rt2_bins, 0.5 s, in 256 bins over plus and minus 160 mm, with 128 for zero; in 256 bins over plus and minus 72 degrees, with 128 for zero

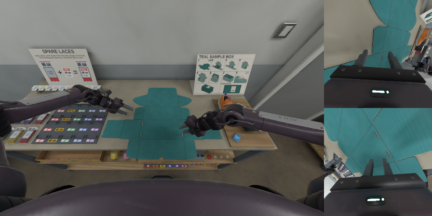R 420 -124 914, 21 52 -83, -50 -67 -55, 26. L 555 225 911, 10 -68 -73, 1 -73 69, 60. Base. Head 0 52. Camera 131 0 1494, 61 0 -79, 0 -100 0

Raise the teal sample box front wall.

0 58 195 141 161 134 86 195 142 130 139 87 155 115 115 128 128 128 128 128
